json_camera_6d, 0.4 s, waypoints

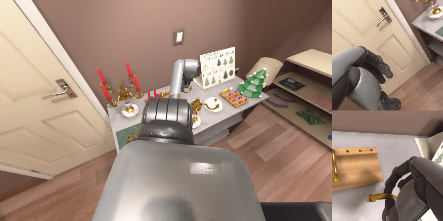R 112 -141 793, -17 80 58, 26 -53 81, 0, tips 15 36 106, 25 53 108, 6 45 64, -14 43 56. L -467 278 129, -2 64 77, 39 72 -58, 39, tips 17 -19 124, 26 -75 125, 6 -75 125, -13 -40 67. Base. Head -84 50. Camera 688, 0 -64 -77
{"right": {"position": [0.112, -0.141, 0.793], "rotation": [-0.951, -0.286, 0.115, 0.256, -0.529, 0.809], "gripper": 0.000, "thumb": [0.015, 0.036, 0.106], "index": [0.025, 0.053, 0.108], "middle": [0.006, 0.045, 0.064], "ring": [-0.014, 0.043, 0.056]}, "left": {"position": [-0.467, 0.278, 0.129], "rotation": [0.922, -0.290, 0.257, 0.388, 0.716, -0.581], "gripper": 0.039, "thumb": [0.017, -0.019, 0.124], "index": [0.026, -0.075, 0.125], "middle": [0.006, -0.075, 0.125], "ring": [-0.013, -0.040, 0.067]}, "base": [0.000, 0.000, 0.000], "head": [-1.466, 0.873]}

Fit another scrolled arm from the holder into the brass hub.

{"right": {"position": [0.141, -0.132, 0.754], "rotation": [-0.996, -0.056, -0.063, -0.022, -0.554, 0.832], "gripper": 0.000, "thumb": [0.023, 0.055, 0.096], "index": [0.024, 0.035, 0.095], "middle": [0.006, 0.045, 0.064], "ring": [-0.013, 0.043, 0.056]}, "left": {"position": [-0.467, 0.278, 0.129], "rotation": [0.922, -0.290, 0.258, 0.388, 0.716, -0.581], "gripper": 0.039, "thumb": [0.017, -0.019, 0.124], "index": [0.026, -0.075, 0.125], "middle": [0.006, -0.075, 0.125], "ring": [-0.013, -0.041, 0.067]}, "base": [0.000, 0.000, 0.000], "head": [-1.466, 0.873]}
